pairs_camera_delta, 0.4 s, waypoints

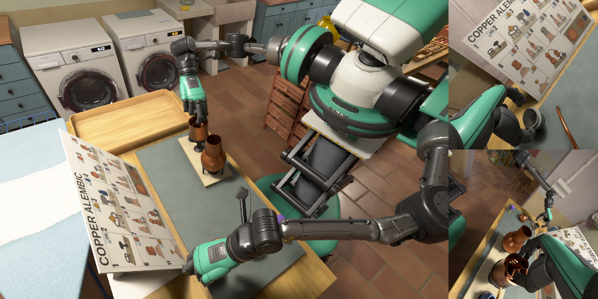R -88 -114 790, -7 73 68, 38 65 -66, 31, tips 15 24 124, 24 69 125, 6 69 126, -10 40 64, -22 39 58. L -37 283 565, -6 67 74, 98 -11 17, 54, tips 15 -12 125, 24 -81 125, 6 -81 125, -10 -40 66, -21 -39 59. Camera 694, 5 -68 -73

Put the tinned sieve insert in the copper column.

R: position x=-5 y=-26 z=-28 rotation rx=+0.8 ry=-0.7 rz=-1.1 grip=+10 thumb thumb_x=+0 thumb_y=-5 thumb_z=+0 index index_x=+0 index_y=+5 index_z=+0 middle middle_x=+0 middle_y=+5 middle_z=+0 ring ring_x=+0 ring_y=+0 ring_z=+1 little little_x=+0 little_y=+0 little_z=+2 | L: position x=-1 y=+11 z=+10 rotation rx=-0.4 ry=+0.2 rz=-0.2 grip=+1 thumb thumb_x=+0 thumb_y=+0 thumb_z=+0 index index_x=+0 index_y=+0 index_z=+0 middle middle_x=+0 middle_y=-1 middle_z=+0 ring ring_x=+0 ring_y=+0 ring_z=+1 little little_x=+0 little_y=+0 little_z=+0
